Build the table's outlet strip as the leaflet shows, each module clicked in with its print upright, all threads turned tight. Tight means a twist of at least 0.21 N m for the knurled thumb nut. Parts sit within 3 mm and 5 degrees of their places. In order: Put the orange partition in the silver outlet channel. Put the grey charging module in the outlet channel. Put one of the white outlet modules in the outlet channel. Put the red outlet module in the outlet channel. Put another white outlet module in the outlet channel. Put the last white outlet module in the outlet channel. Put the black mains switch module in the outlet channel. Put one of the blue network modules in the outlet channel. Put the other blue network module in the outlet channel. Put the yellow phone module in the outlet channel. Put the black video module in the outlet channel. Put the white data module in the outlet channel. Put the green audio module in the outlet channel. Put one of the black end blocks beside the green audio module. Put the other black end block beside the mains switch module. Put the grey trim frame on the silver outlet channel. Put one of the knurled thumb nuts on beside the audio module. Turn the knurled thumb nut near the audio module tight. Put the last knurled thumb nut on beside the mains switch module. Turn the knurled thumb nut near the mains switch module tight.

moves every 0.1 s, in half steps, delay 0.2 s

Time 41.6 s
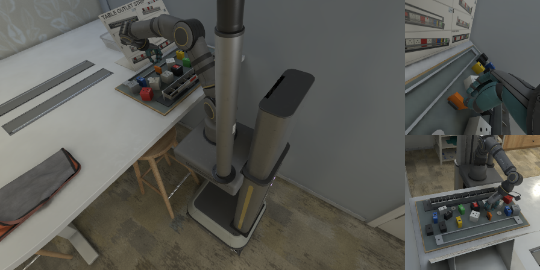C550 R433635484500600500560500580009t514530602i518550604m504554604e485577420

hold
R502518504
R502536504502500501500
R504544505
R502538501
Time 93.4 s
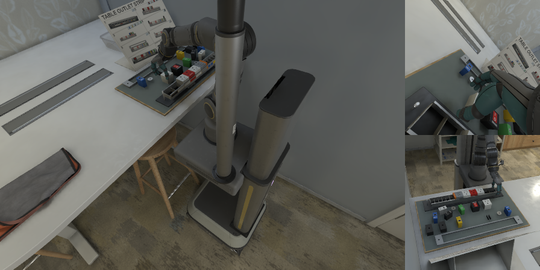C550 R443631446501600501420500560057t513505604i518574605m504574605e517566375

R398500473
R428500481498498503500
R461500491
R483500497
hold
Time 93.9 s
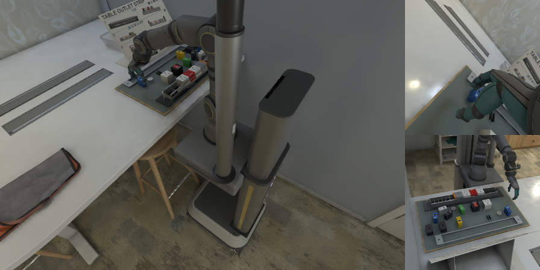C550 R421632439501600500420501560057t513505604i517574605m504574605e507564385

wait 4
R501500503
hold
hold
R501500503 B500496500
B498485500
B496469500
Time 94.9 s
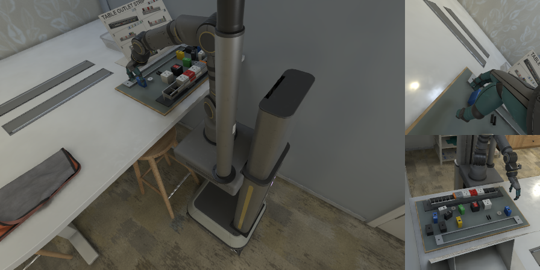C550 R419632439500600500420500559057t513505604i517574605m504574605e507564386

B493454499
B492445499
B491441499
B492443500
B493450500
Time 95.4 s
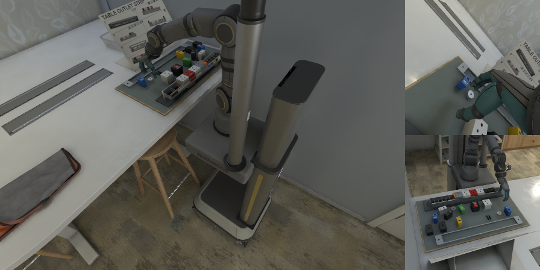C550 R433632453500600500420500560057t513505604i517574605m504574605e518564397

B495464500
B497480500
R495500497
hold
hold
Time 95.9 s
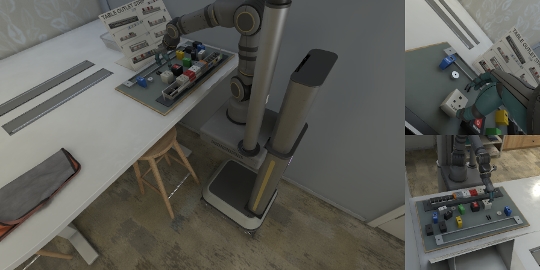C550 R447632467499600500420500560057t513505604i517574605m504574605e533564413

hold
hold
hold
R502518504
R504538505
